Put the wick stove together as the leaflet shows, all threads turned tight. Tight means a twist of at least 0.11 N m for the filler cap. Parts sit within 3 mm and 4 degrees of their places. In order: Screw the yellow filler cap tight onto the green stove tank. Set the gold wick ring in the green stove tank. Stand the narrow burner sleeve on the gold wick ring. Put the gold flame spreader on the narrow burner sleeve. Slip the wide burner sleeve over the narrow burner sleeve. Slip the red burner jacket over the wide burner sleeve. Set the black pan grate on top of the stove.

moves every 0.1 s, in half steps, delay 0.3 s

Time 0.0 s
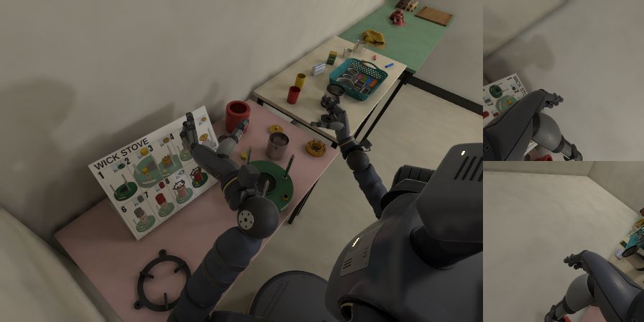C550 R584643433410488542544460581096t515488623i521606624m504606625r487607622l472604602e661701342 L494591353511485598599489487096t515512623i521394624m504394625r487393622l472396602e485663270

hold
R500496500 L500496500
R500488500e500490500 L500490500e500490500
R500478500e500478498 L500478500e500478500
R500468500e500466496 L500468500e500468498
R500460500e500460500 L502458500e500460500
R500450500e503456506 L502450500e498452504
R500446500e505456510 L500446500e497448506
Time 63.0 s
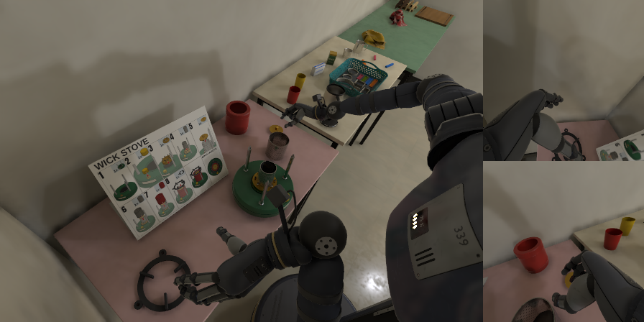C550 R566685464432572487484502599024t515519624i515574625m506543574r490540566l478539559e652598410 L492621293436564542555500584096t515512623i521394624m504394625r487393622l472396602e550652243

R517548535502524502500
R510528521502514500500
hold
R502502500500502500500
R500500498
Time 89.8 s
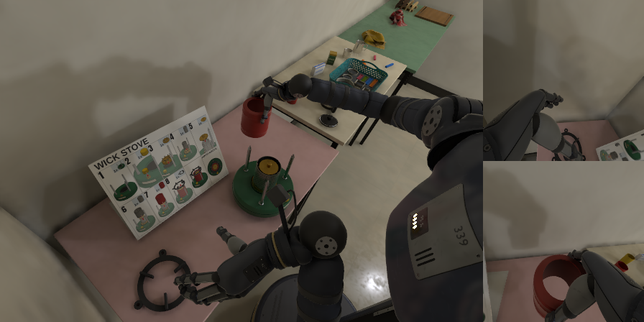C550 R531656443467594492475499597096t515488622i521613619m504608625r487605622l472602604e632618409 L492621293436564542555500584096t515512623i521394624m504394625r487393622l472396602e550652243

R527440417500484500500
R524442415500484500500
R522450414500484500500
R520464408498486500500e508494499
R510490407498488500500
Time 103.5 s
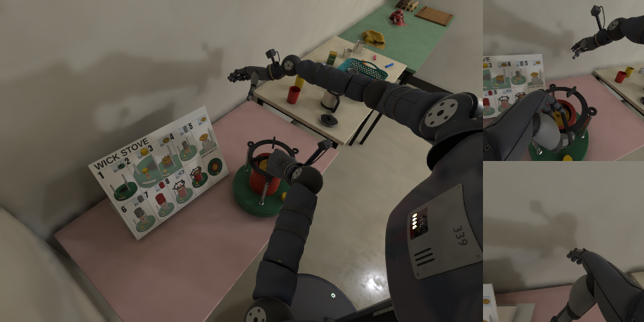C550 R511650466439571465450500587096t515474616i521619616m504619617r487620613l472616593e618610416 L550657380538579548576503435023t515480624i514428626m506455563r490457556l478458551e523628265

L500508498
L498508498
L500510498
L500510498
L500510498
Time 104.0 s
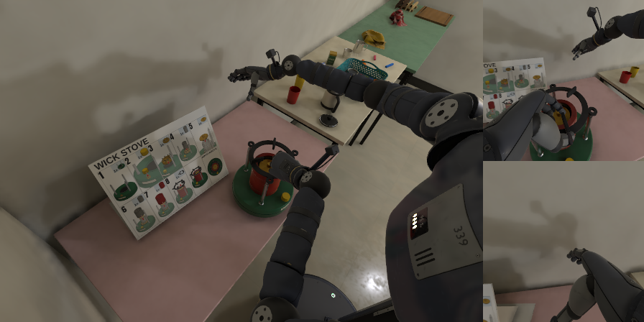C550 R511650466439571465450500587096t515474616i521619616m504619617r487620613l472616593e618610416 L551659380530581550577510438023t515480624i514428626m506455563r490457556l478458551e526631266

L498510500498500496500
L498510502493500493500e495490509
Lt499477494i504525492
hold
hold
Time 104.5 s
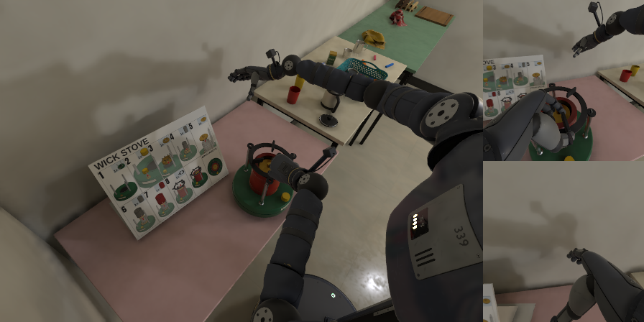C550 R511649466439571465450500587096t515474616i521619616m504619617r487620613l472616593e618610416 L551661380532581549578508437023t515480624i515428626m506455563r490457556l478458551e526632265

hold
L500494498
L500482498
L500472500
L500468500500500500500
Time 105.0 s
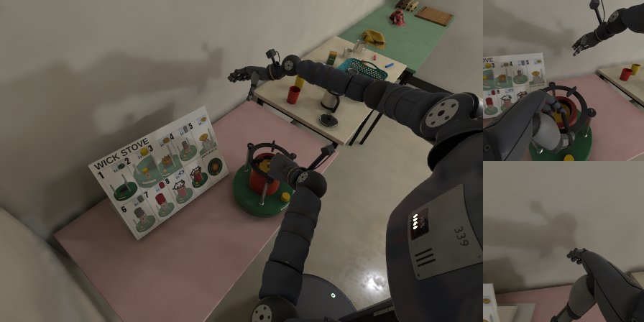C550 R511650466439571465450500587096t515474616i521619616m504619617r487620613l472616593e618610416 L551661380533581548578506437024t515481624i516429625m506455563r490457556l478458551e526631266

L502478498
hold
Lt502476494i502523493
hold
hold
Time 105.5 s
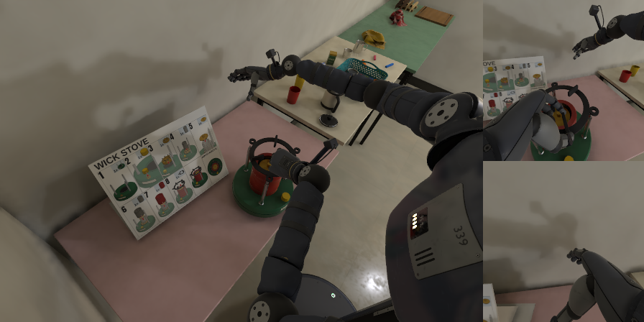C550 R511650466439571465450500587096t515474616i521619616m504619617r487620613l472616593e618610416 L551656380533582547578505438024t513481624i516429625m506455563r490457556l478458551e525629267

hold
hold
hold
L498504496508502501500
L498510496516506503500
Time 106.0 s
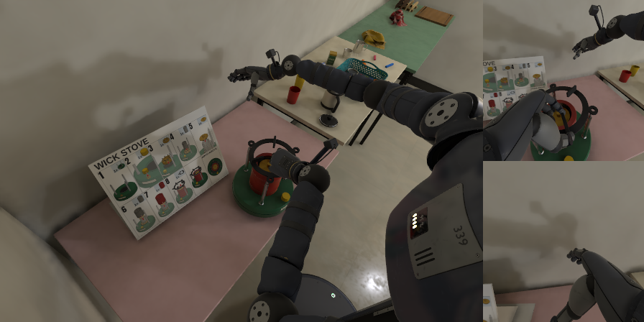C550 R511650466439571465450500587096t515474616i521619616m504619617r487620613l472616593e618610416 L551656381533582547578505437024t514481624i514429625m506455563r490457556l478458551e525629267

L498512496
L500508496
L500510498
L500510500
L500510500502500500500e500500498
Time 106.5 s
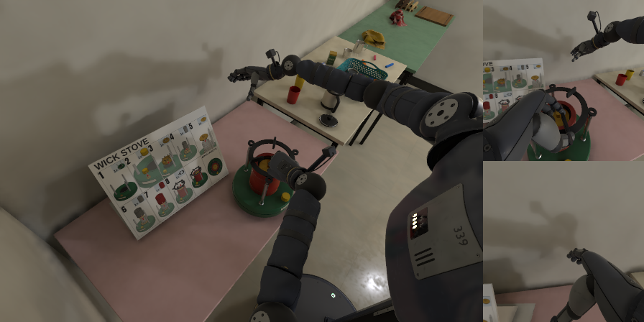C550 R511650466439571465450500587096t515474616i521619616m504619617r487620613l472616593e618610416 L551658380534579552576510436024t514481624i514429625m506455563r490457556l478458551e525631264

L500510498
L498510498498500496500
L498508500493500493500
hold
hold
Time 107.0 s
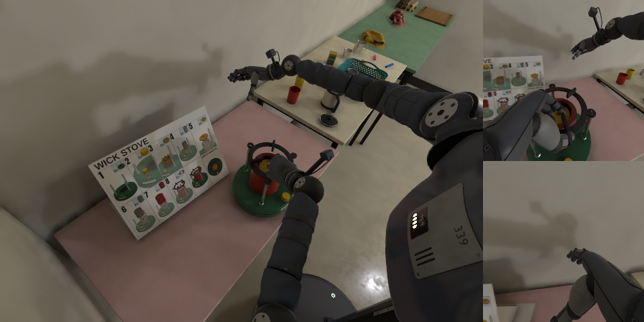C550 R511650466439571465450500587096t515474616i521619616m504619617r487620613l472616593e618610416 L550661380534578552576509436023t514480624i514428625m506455563r490457556l478458551e525632263

L502498500500500500500
hold
L500496498
L500498498t500482496i503519495
Lt500494499i501506499
L500494498t500501500i500499500
L497476494t500502500i500498500
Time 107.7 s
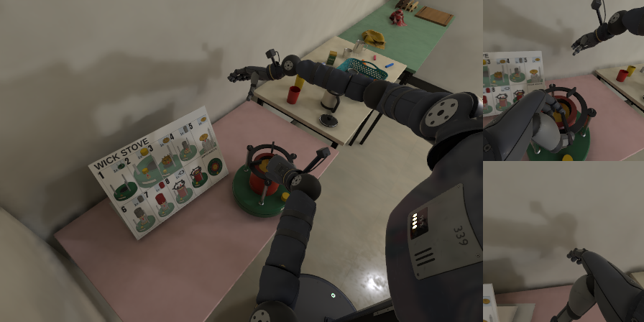C550 R511650466439571465450500587096t515474616i521619616m504619617r487620613l472616593e618610416 L550662380537579549576504436023t514480624i514428625m506455563r490457556l478458551e525631264

L497458492500502500500t500503500i500497500
L505448491498510498500t500504500i500497500
L516444495496522498500t500508500i500491500m500501505r500502503l501502502e463456509
L524446498496530496500t501506500i501493500m500501506r500502506l501503503e459444516
L530452501496534496500i501495500m500500506r500502506l500501504
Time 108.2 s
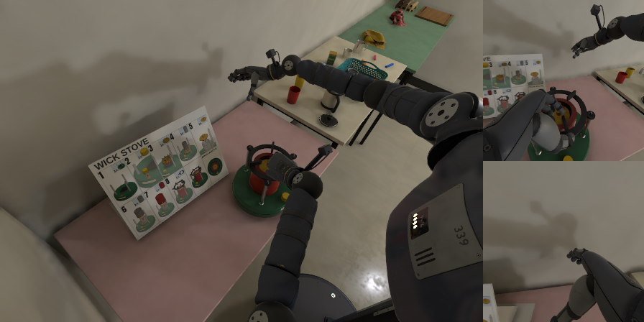C550 R511650466439571465450500587096t515474616i521619616m504619617r487620613l472616593e618610416 L550658380537579549576504435027t514483624i514425625m506455563r490457556l478458551e523630264

L534458499496536496500m500500506r500500502l500501503
L534462495494538497500m500501505r500500502
L531466489494538497500r500500502l501500502
L531468485495538494500m500500502l501500502
L530474481495536494500r500500502
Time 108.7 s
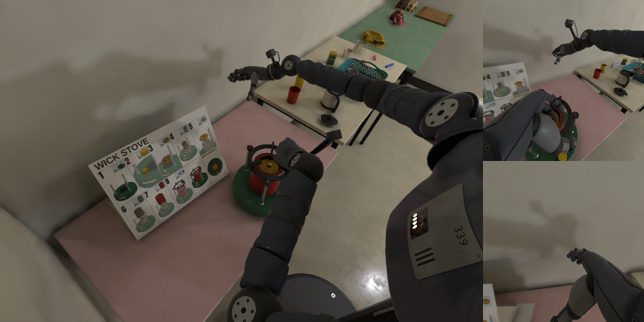C550 R511650466439571465450500587096t515474616i521619616m504619617r487620613l472616593e618610416 L557644379551579534556500417038t515490624i515417625m506456570r490459562l478461555e515617268

L530476475495536494500r500500502l500500502
L529482469495538494500
L529484465495538494500l500500502
L537484460497538494500e496492500
L544482454499536494500e492484499
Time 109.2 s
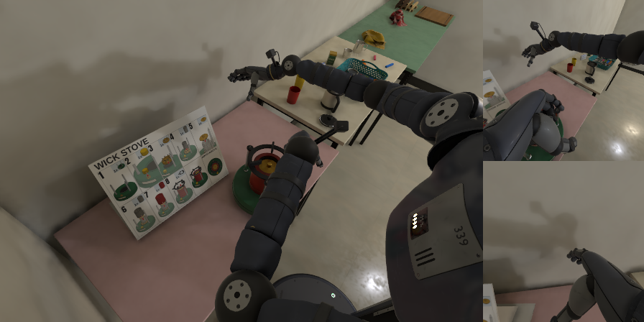C550 R511650466439571465450500587096t515474616i521619616m504619617r487620613l472616593e618610416 L566636373562578511525494403038t515490624i515417625m506456574r490459565l479461558e510606271

L553482447503536494500e489484493
L561482440505534491500e495500490
L566480436507532491500e501516490
L565480438507530491500e505522489
L554484451505524491500e505518493
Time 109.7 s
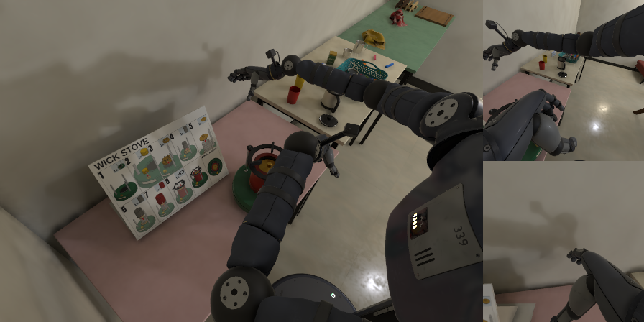C550 R511650466439571465450500587096t515474616i521619616m504619617r487620613l472616593e618610416 L577632361565575488491493401038t515490624i515417625m506456574r490459566l478461560e508603270

L537490464503516494500
L518496482502508496500
R500500500 L505498493
hold
L500500500
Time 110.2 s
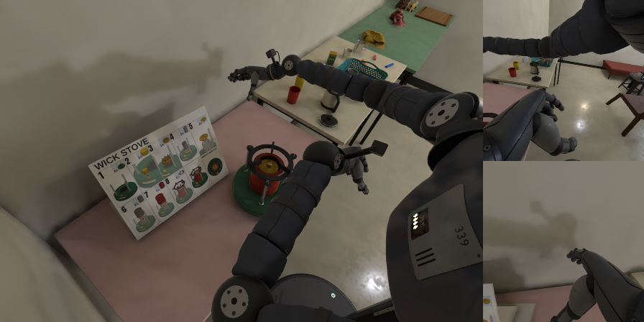C550 R511650466439571465450500587096t515474616i521619616m504619617r487620613l472616593e618610416 L592627347566571477467500406038t515490624i515417625m506456574r490459566l478461560e509607268

hold
hold
hold
hold
hold
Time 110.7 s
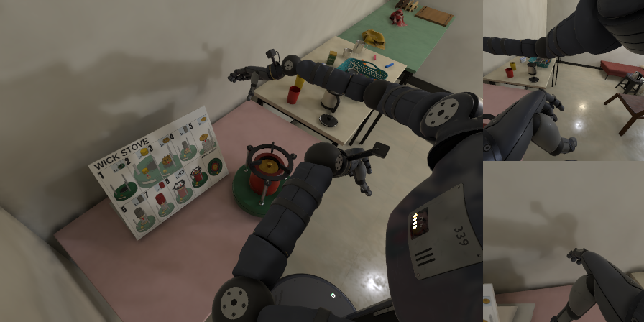C550 R511650466439571465450500587096t515474616i521619616m504619617r487620613l472616593e618610416 L593627346567571476466500406038t515490624i515417625m506456574r490459566l478461560e509607268

hold
hold
hold
hold
hold
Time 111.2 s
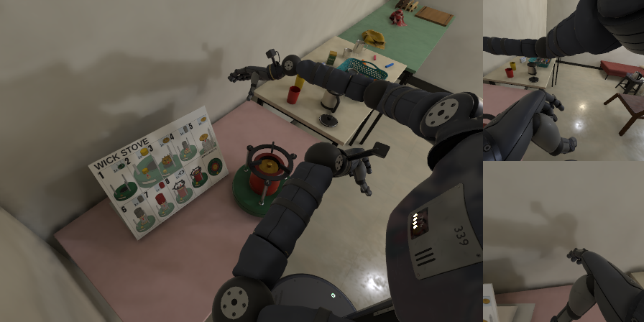C550 R511650466439571465450500587096t515474616i521619616m504619617r487620613l472616593e618610416 L593627346567571476466500406038t515490624i515417625m506456574r490459566l478461560e509607268

done
